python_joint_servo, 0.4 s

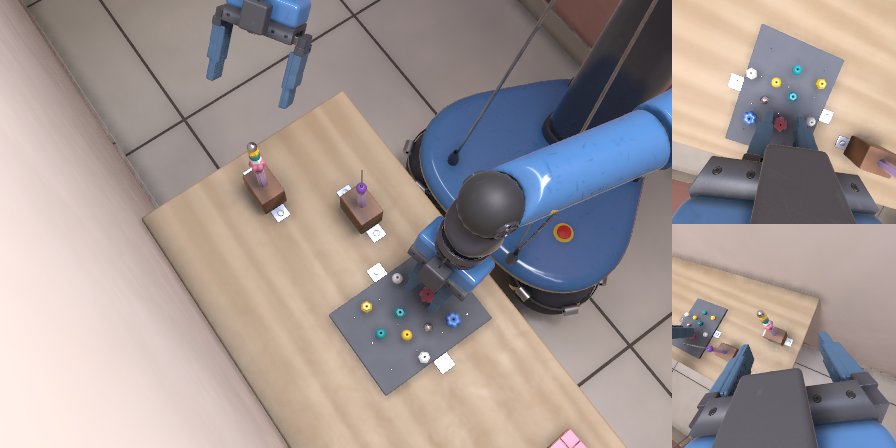R joints 15 6 107 27 -79 -37, 587 -248 194, 62 30 -72, 43 -90 0, 94. L joints -17 13 81 -7 -76 22, 572 93 51, 33 3 -94, 8 -100 0, 32. Torso joints 806. Base. Camera 795 181 1002, -19 -25 -95, -76 66 -2
right.servo_j([0.262, 0.105, 1.873, 0.473, -1.374, -0.651])
right.gripper.move(0.094)
left.servo_j([-0.299, 0.230, 1.414, -0.126, -1.334, 0.392])
left.gripper.move(0.032)
torso.move(0.806)
base.move(0.000, 0.000, 0.000)

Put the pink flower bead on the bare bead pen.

left.servo_j([-0.296, 0.229, 1.404, -0.127, -1.321, 0.389])
